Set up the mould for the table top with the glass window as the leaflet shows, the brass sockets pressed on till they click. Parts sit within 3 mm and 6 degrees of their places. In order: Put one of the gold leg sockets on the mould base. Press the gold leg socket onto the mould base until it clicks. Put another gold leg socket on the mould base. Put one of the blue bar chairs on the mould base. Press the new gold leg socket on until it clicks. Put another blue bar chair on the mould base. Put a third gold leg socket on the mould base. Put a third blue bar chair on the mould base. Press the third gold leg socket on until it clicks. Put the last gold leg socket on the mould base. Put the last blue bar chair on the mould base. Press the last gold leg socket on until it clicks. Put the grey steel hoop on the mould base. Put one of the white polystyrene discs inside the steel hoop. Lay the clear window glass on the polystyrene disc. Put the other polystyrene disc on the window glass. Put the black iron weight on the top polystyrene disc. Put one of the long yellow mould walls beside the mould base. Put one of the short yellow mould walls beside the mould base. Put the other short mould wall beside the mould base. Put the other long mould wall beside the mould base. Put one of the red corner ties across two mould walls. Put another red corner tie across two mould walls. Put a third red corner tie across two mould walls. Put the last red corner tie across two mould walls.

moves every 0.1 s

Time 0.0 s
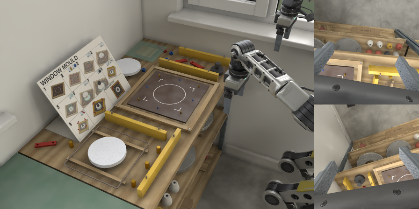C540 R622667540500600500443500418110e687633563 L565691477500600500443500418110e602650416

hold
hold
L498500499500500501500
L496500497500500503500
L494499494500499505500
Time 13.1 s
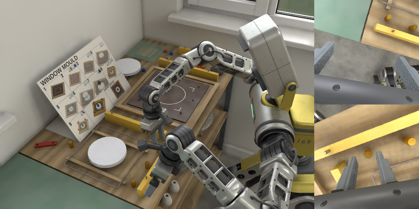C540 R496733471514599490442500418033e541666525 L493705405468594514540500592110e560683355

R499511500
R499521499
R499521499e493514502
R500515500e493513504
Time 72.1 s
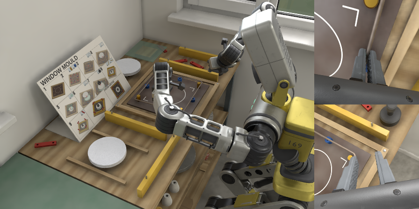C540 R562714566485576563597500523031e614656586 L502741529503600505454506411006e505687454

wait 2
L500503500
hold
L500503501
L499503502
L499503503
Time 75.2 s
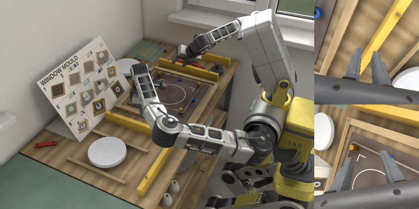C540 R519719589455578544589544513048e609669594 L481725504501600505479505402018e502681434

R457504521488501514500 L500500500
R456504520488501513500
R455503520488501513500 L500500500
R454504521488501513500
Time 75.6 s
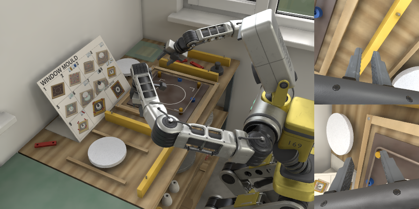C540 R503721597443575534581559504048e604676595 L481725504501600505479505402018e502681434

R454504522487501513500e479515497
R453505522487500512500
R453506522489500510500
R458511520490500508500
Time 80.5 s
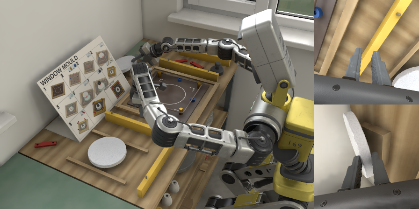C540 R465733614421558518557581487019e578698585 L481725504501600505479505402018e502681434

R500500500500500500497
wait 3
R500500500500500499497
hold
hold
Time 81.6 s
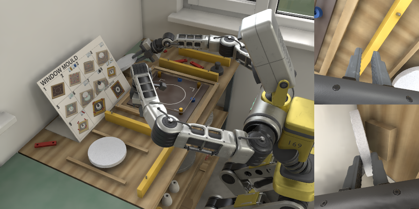C540 R467725613421558517557581487017e580694586 L481725504501600505479505402018e502681434

R521461490499493501497
R530467481498485503500
R537474473497476505497
R540485469497471506500
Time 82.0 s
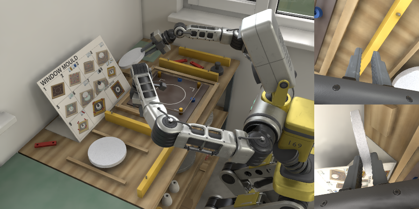C540 R480712604416554495554584499017e595691595 L481725504501600505479505402018e502681434

R540492466497468507500
R538501464496467507500
R536507464496467507500
R535512464497467507500
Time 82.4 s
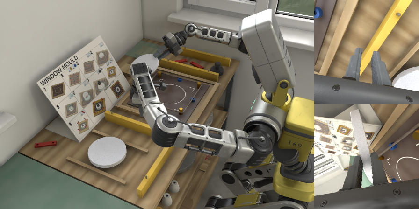C540 R496713589423545455542589518017e607701600 L481725504501600505479505402018e502681434

R536516465497467508500
R538520465496468507500
R538523466496469506500e503517499
R532526470497474506500
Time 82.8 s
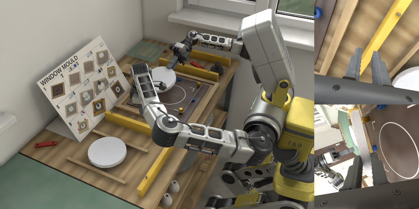C540 R511721575447536423522593529017e610709600 L481725504501600505479505402018e502681434

R524527478497481504500
R513518488498490502500
R504507496
R500501499500499500500
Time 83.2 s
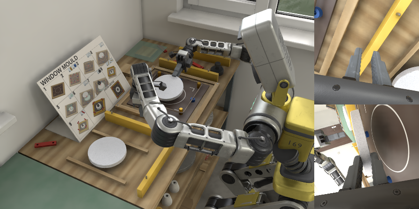C540 R516727570456533417515594529017e611713600 L481725504501600505479505402018e502681434

hold
hold
R502501501499500500500
R504502502497500501500
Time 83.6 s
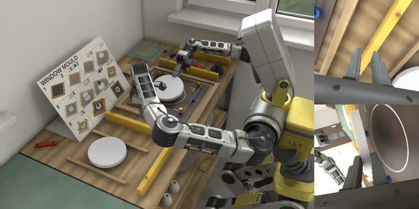C540 R516728570456532416515595528017e610714600 L481725504501600505479505402018e502681434

hold
hold
hold
hold
R500499500500500500520
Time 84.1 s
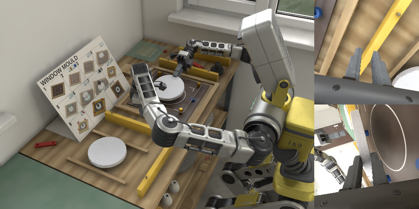C540 R517728571456531416514595527017e611714600 L481725504501600505479505402018e502681434

hold
hold
hold
R500503501503500499500
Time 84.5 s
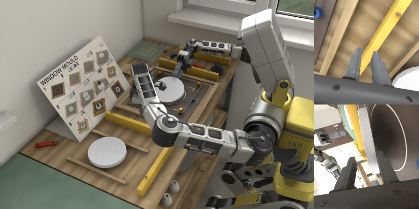C540 R517728571456530416514595527037e611714600 L481725504501600505479505402018e502681434

R501508502508500497500
R501511502512500495500
R501512502514500493500
R501511502514500493500
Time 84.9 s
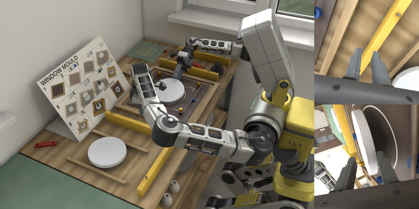C540 R517732571458546421521589541037e611711600 L481725504501600505479505402018e502681434

R501511501513500493500
R500510501513500494500
R500509500513500494500
R501507501510500495500
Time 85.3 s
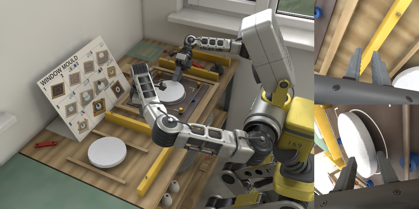C540 R517736572464564432529577557037e609707600 L481725504501600505479505402018e502681434

R502504503505500497500
R502502504
R502500505
R502499504
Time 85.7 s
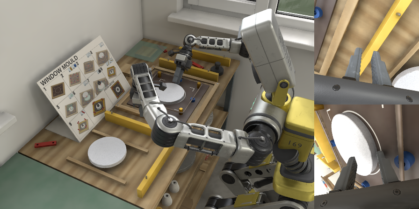C540 R518737573466568435531574560037e608706600 L481725504501600505479505402018e502681434

hold
hold
hold
R503489507
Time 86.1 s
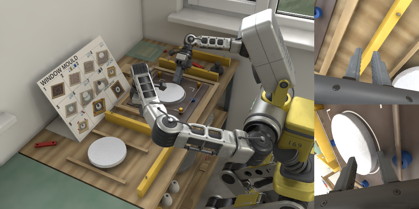C540 R519737574466568435531574560037e609706600 L481725504501600505479505402018e502681434

R505478510502501499500
R496477495507502496500
R485485476511502492500
R486493478509501494500
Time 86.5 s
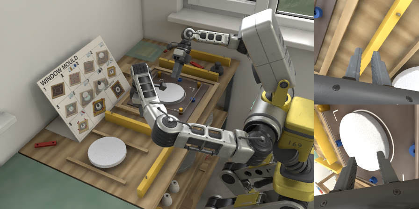C540 R516728570469576443537565567037e605701599 L481725504501600505479505402018e502681434

hold
R500500500
hold
hold
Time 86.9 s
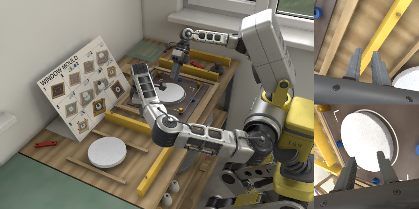C540 R515728569470577444538563567037e603699599 L481725504501600505479505402018e502681434

hold
R490502484509501493463
R479503468518503487500
R474503459524504485500
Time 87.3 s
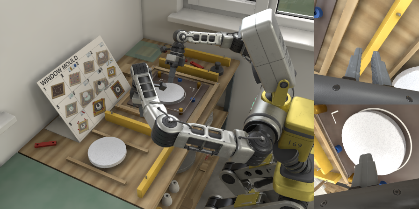C540 R509729561479588459546546575000e594695595 L481725504501600505479505402018e502681434

R476504461525505486500
R476505462524505487500e448471452
R476507463522505488500e451478445
R479512468518504491500
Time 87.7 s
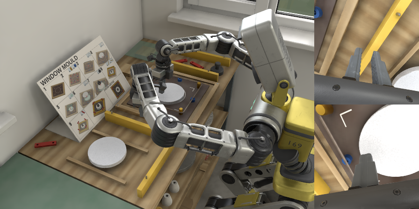C540 R499732545496600491558510581000e572684576 L481726504501600505479505402018e502681434

R484516474513503494500
R491511486506501497500
R497504495502500499500
hold
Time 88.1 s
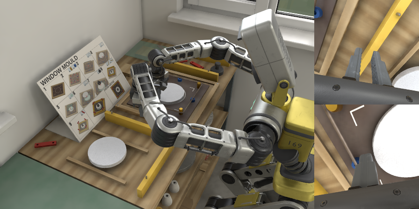C540 R496736540500600500559500580000e564684564 L481725505501600505479505402018e502681434

hold
R500507500
R500513500
R501516500
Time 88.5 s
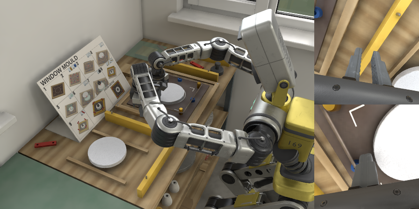C540 R496739540500600500559500581000e564686565 L481725504501600505479505402018e502681434

R501514500
R500509500
hold
R501500501
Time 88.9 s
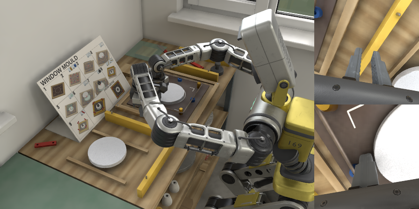C540 R496742540500600500559500581000e564687565 L481725504501600505479505402018e502681434

R502500503
R502500504
R502500504
R503500503
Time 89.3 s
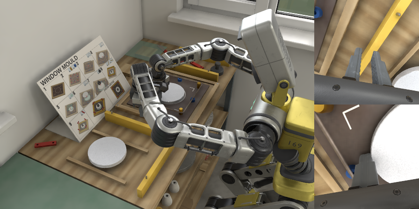C540 R497742542500600500559500581000e564687567 L481725504501600505479505402018e502681434

R503500503
hold
hold
hold
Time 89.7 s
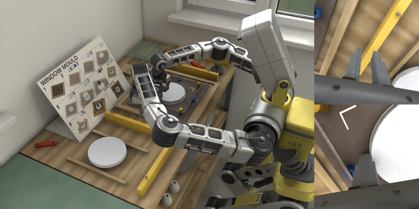C540 R498742542500600500559500581000e565687568 L481725504501600505479505402018e502681434

R498487499500501500500
R497476501500502501500
R499474518501506503500
R501481539502511506500
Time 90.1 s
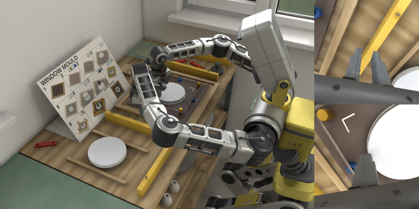C540 R497734547497600501564501577000e566684568 L481725504501600505479505402018e502681434

R502487551503515508500
R502492553503517509500
R502495554503518511500
R501496555502520512500
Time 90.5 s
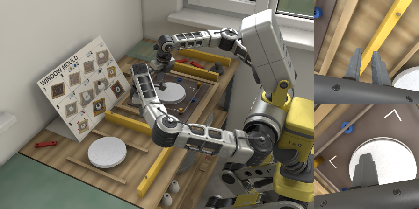C540 R498730570483598508581509558000e576682580 L481725504501600505479505402018e502681434

R501496554502521514500
R501497554501522515500
R502496554500522515500
R501496554499522516500
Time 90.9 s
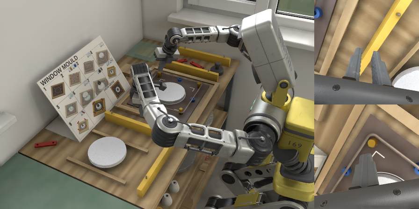C540 R499729593466593517591527530000e588683589 L481725504501600505479505402018e502682434

R501496554497522517500
R501496554496522517500
R501495555496521518500e522505512
R501495554496519518500
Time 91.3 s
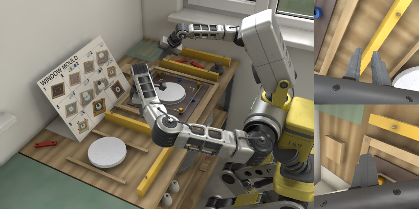C540 R500727616450583526586552499000e598686595 L481725504501600505479505402018e502681434

R502495554495517517500
R502497554494516516500
R503501553494514515500
R503508550495512514500
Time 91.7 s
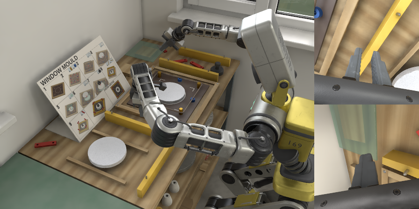C540 R501726639439572532569569477000e603691598 L481725504501600505479505402018e502681434

R502517540496509511500
R501524527497507508500
R500517513498504505500
R500506504
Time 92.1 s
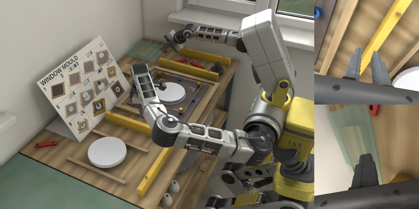C540 R502734649434567534559574468000e604697599 L481725504501600505479505402018e502681434

hold
hold
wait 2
R500500499
R499500499
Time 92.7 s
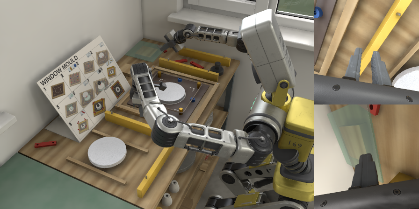C540 R502734648434567534559574469000e604697599 L481725504501600505479505402018e502681434

hold
hold
hold
R495511503501500500531
R490521505
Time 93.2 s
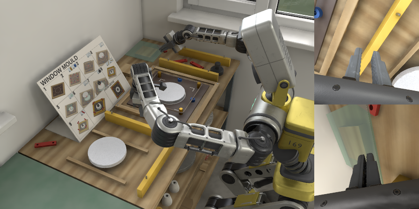C540 R501737649434567535559574469018e602698599 L481725504501600505479505402018e502681434

R488521505500500499500
R490512505
R491508505
R492509505
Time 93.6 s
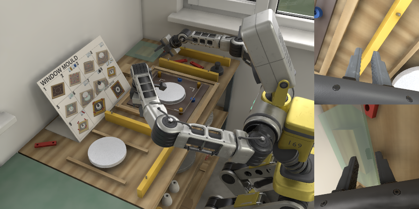C540 R496742651435567534560574469031e595701595 L481725504501600505479505402018e502681434

R495506503
hold
R500500500
hold
R500500500500500500469
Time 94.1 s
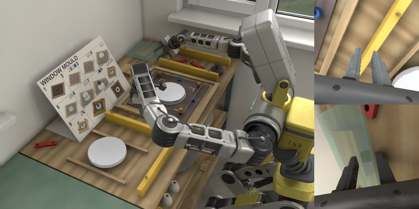C540 R495743652435567535560574469031e592703594 L481725504501600505479505402018e502681434

hold
hold
hold
hold
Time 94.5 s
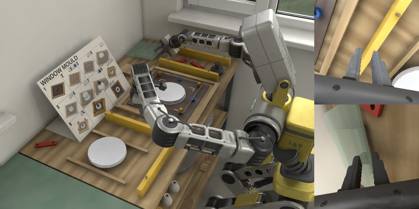C540 R495741652432564536557577470019e594702595 L481725504501600505479505402018e502681434

hold
hold
R502494499 L495500492502490500534
R503477498 L490500483504480500500
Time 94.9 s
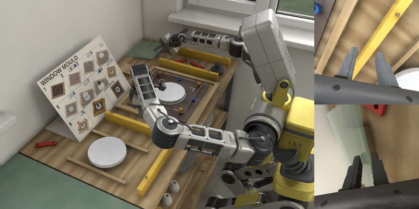C540 R495737652432564536556577470016e594702595 L479725502501600507489507401048e502682432

R504463497 L488500478505472499500e501500472
R506457497 L489500478506468498500e502499472
R507451497 L490500479506466498500e503501472
R508450494498498497500 L490499480507466498500e504502473
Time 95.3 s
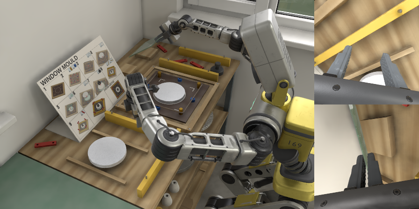C540 R496718651433565535557576470005e594693595 L474726493498599515535515407052e503682420

R508455483497487500500 L491499481507467497500e504502476
R507462472497476505500 L492499482507467495500e505503476
R506473463497470509500 L492500484508466495500e505503478
R509485459497469510500 L491500484508466494500
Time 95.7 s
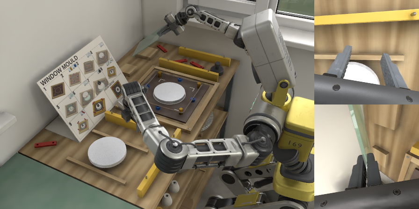C540 R499706639421561506560579487004e600690597 L471725486495597524575520437052e505683410

R510492458497468511500 L491500484508467494500
R510495459497469512500 L492499485508467493500
R510499459496469512500 L492500485508467492500
R512500458496469511500 L492500485509468491500
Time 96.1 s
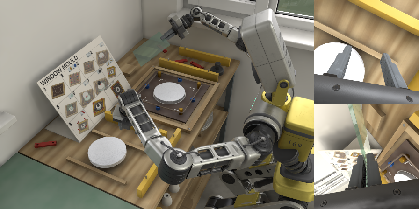C540 R503706621419548465548587508004e604697599 L467725479492594532597515482052e507685401

R513501456497469511500 L493500485509468491500
R515501453497469512500 L493499485510468490500
R517502450496470511500 L492499485510469489500
R519504447496472510500 L492500485510469489500e509502484
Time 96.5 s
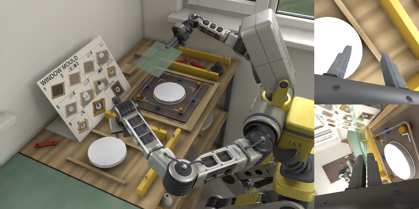C540 R509707601437535431528593522004e602703598 L463725473489591541596498529052e510688394

R519507446496477509500 L492499485510469488500
R518513449497482507500 L493499485510469487500
R516521454498487505500 L492499484511470486500
R514529461498491503500 L492499484511470486500
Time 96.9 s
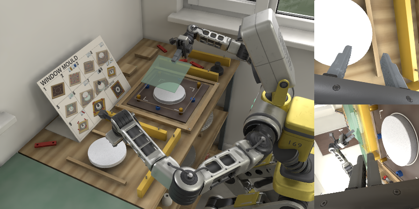C540 R516715580453529417514596525004e607711599 L460725467486586549571474565052e514690387

R510535474498495502500 L491500484511471486500
R505535486 L491500484511471485500
R502522494e505507500 L491501482512472484500
R501507497 L491501481512472484500
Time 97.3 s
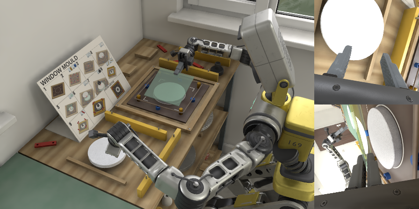C540 R518726574455528415513596525004e611717599 L456725460483581556531450581052e518692382

L490502479512473483500
L489504479512474482500
R500499501498500501500 L490509480511476483500
L492511483510480486500
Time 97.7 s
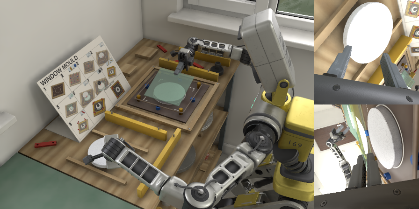C540 R518726575455527415513596524004e611717599 L452727451481576563486435574052e521695378

L496508490506488492500
L498503496
hold
L500501500500500500500
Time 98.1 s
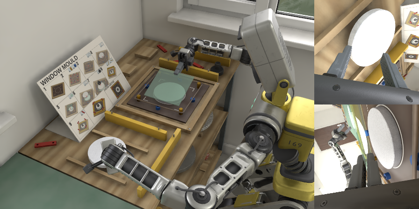C540 R518726575455527415513596524004e611717599 L451729449480574564478433571052e523696376

hold
R500499499498500501500 L501501500
R499503498497499501500 L500507503
R499507497496499502500 L499515505
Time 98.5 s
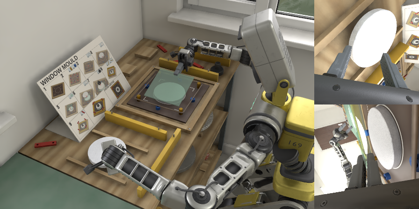C540 R518728574456525414512597523004e611718599 L451731450480574564478433571052e523696376

R499506497 L498520506
R500502499498500501500 L499519506
L498516507
R500499500 L498512509
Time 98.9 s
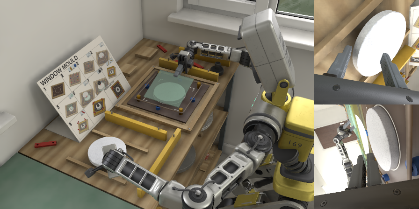C540 R518729574455524414511597521004e611719598 L450739453480574564478433571052e521697378

L497510509e495498506
L497509508
L498505505
L500501502
